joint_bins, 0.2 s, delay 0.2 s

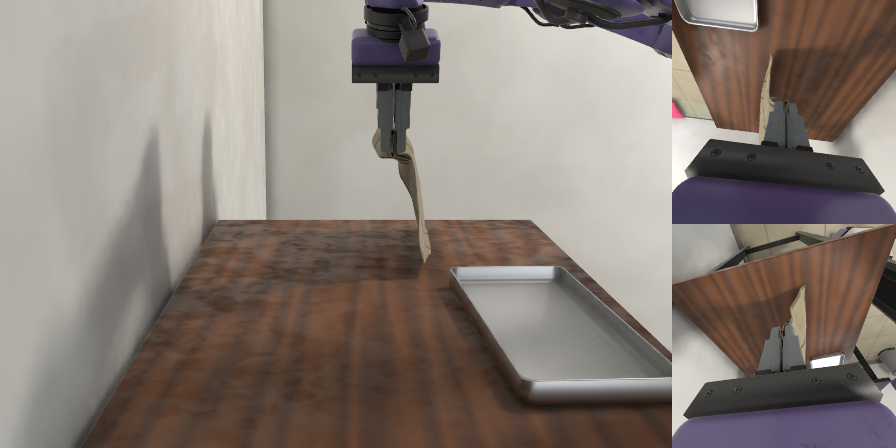R joints 113 43 76 91 -31 -101 -24, 529 -150 159, -5 24 -97, -98 -18 0, 7. L joints 110 39 83 101 -41 -95 11, 491 73 159, 4 -24 -97, 98 18 0, 6. Torso joints 646. Base. Camera 352 1039 280, 20 -95 -22, -98 -21 0

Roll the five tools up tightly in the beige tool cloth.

121 102 133 80 135 112 119 14 126 114 129 94 134 118 114 13 129 128 128 128
